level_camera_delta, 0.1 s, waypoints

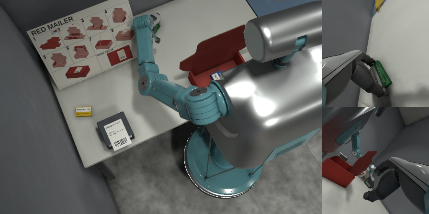R 498 1204 784, -76 64 -11, -64 -77 -10, 68, tips 15 5 124, 21 88 125, 4 88 125. L -43 1327 878, -18 98 10, -50 0 -86, 87, tips 15 3 124, 21 -103 125, 4 -96 125. Base. Camera 2122, 0 94 34, 100 0 0

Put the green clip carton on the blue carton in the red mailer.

R500500499500500499501t500499500i500500500m500500500 L500490500500501500479t501473500i500514503m500509500 B500500500
